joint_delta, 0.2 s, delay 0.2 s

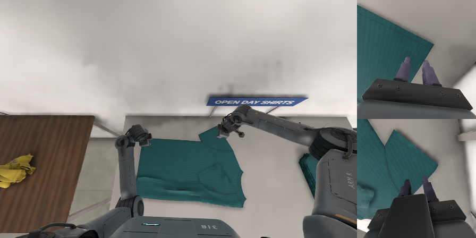R joints 70 43 -108 91 -58 -15 62, 434 -267 875, 0 0 -100, 96 -29 0, 34. L joints -5 -10 15 101 -66 -99 -26, 368 208 869, 0 -1 -100, 97 24 0, 34. Torso joints 571. Base. Head 2 69. Camera 216 2 1678, 36 1 -93, 3 -100 0

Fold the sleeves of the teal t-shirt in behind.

R514455486430507533387500 L515503537486481502372500 B500500500
